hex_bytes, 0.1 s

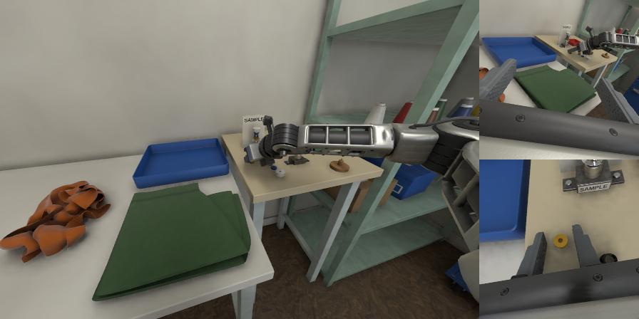R 46 277 507, -30 64 71, 92 0 39, 36. L -330 116 50, 48 7 88, 88 -2 -48, 110. Base. Camera 299, 0 49 87, 100 0 0

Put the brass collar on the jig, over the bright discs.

800800800800800800AB8800800800800800800000800800800
